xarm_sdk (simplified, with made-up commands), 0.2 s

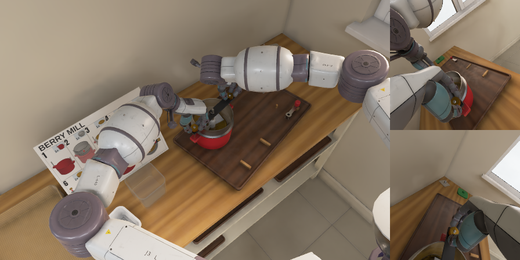R 827 -2 180, 0 0 -100, 34 -94 1, 21, tips 23 37 153, 33 78 155, 9 79 154. L 722 182 177, 0 -1 -100, -18 98 -1, 22, tips 22 -36 153, 34 -76 154, 9 -79 155. Base. Camera 65 381 1146, 54 -17 -82, -32 -95 -2
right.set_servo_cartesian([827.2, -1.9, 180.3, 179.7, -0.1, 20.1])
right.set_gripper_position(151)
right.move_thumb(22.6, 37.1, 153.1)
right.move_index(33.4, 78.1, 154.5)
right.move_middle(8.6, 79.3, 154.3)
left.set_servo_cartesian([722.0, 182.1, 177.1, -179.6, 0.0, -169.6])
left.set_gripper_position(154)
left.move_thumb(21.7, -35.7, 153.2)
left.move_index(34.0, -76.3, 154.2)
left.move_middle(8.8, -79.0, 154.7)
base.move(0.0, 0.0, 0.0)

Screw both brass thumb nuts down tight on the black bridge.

right.set_servo_cartesian([827.1, -1.9, 178.3, 179.9, 0.3, 20.6])
right.set_gripper_position(49)
right.move_thumb(22.6, 39.1, 153.1)
right.move_index(33.4, 77.1, 154.5)
right.move_middle(8.6, 78.3, 154.3)
left.set_servo_cartesian([723.0, 182.0, 178.1, -179.6, 0.0, -169.1])
left.set_gripper_position(51)
left.move_thumb(20.7, -38.7, 153.2)
left.move_index(33.6, -74.6, 153.8)
left.move_middle(8.8, -77.1, 154.7)
base.move(0.1, -0.1, 0.0)
